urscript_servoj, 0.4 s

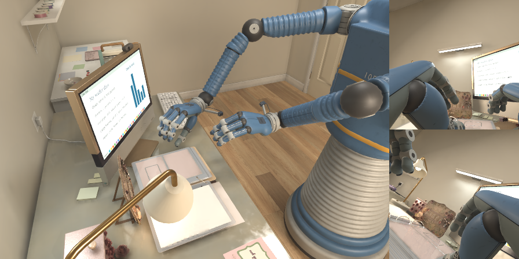R joints 89 25 23 60 -72 55 17, 941 -246 86, 63 44 -64, 52 37 77, 60, tips 27 32 198, 37 118 200, 7 118 200, -22 119 194. L joints 82 -4 52 87 -3 101 -23, 768 -122 145, 84 -22 -50, -55 -44 -72, 46, tips 26 -39 198, 37 -111 200, 7 -111 200, -22 -112 194. Torso joints 273. Camera 1159 733 815, -26 -79 -56, -94 33 -3
servoj([1.5543, 0.4301, 0.4099, 1.0445, -1.2575, 0.9617, 0.2988]) # right
rq_move(156) # right
set_thumb([0.027, 0.032, 0.198]) # right
set_index([0.037, 0.118, 0.200]) # right
set_middle([0.007, 0.118, 0.200]) # right
set_ring([-0.022, 0.119, 0.194]) # right
servoj([1.4260, -0.0726, 0.9018, 1.5251, -0.0488, 1.7612, -0.3960]) # left
rq_move(178) # left
set_thumb([0.026, -0.039, 0.198]) # left
set_index([0.037, -0.111, 0.200]) # left
set_middle([0.007, -0.111, 0.200]) # left
set_ring([-0.022, -0.112, 0.194]) # left
set_torso([0.273])

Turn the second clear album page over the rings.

servoj([1.5559, 0.4302, 0.4099, 1.0463, -1.2574, 0.9612, 0.2979]) # right
set_index([0.037, 0.118, 0.199]) # right
servoj([1.4293, -0.1681, 0.7614, 1.4220, -0.1229, 1.7676, -0.5120]) # left
set_thumb([0.027, -0.039, 0.198]) # left
set_index([0.037, -0.110, 0.200]) # left
set_middle([0.007, -0.110, 0.200]) # left
